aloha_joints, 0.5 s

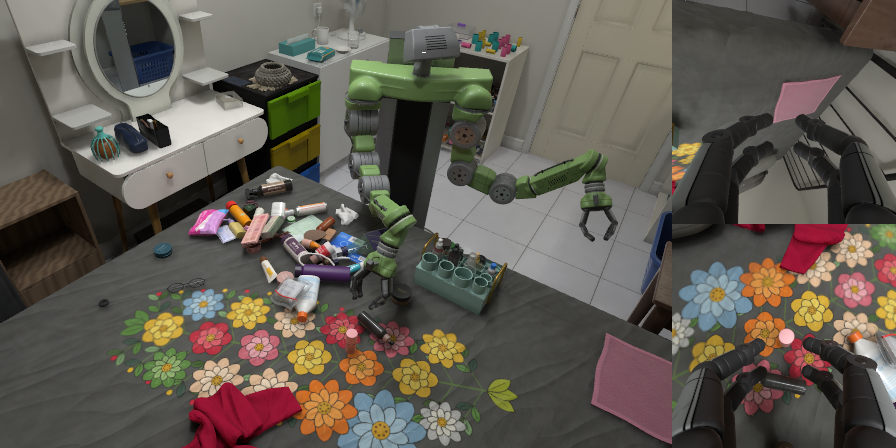R joints -15 39 42 34 121 112 -87, 739 -120 198, 42 -28 -86, -51 -86 3, 41, tips 18 -28 147, 18 29 146, -18 29 147, -18 -28 147. L joints 70 5 61 67 86 -130 -118, 401 634 253, 70 12 -71, 25 88 40, 24, tips 18 20 147, 18 -20 147, -18 -20 147, -18 20 147. Torso joints 366. Base. Camera 1621 -142 1163, -78 -7 -62, -11 99 3
[1.227, 0.087, 1.068, 1.173, 1.499, -2.263, -2.059, 0.19, 0.018, 0.020, 0.147, 0.018, -0.020, 0.147, -0.018, -0.020, 0.147, -0.018, 0.020, 0.147, -0.258, 0.673, 0.725, 0.585, 2.114, 1.963, -1.513, 0.33, 0.018, -0.028, 0.147, 0.018, 0.029, 0.146, -0.018, 0.029, 0.147, -0.018, -0.028, 0.147, 0.366, 0.000, 0.000, 0.000]

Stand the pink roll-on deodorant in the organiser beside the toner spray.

[1.227, 0.087, 1.068, 1.173, 1.499, -2.263, -2.059, 0.19, 0.018, 0.020, 0.147, 0.018, -0.020, 0.147, -0.018, -0.019, 0.147, -0.018, 0.020, 0.147, -0.218, 0.674, 0.623, 0.602, 2.214, 1.824, -1.448, 0.33, 0.018, -0.028, 0.147, 0.018, 0.029, 0.146, -0.018, 0.029, 0.147, -0.018, -0.029, 0.147, 0.366, 0.000, 0.000, 0.000]
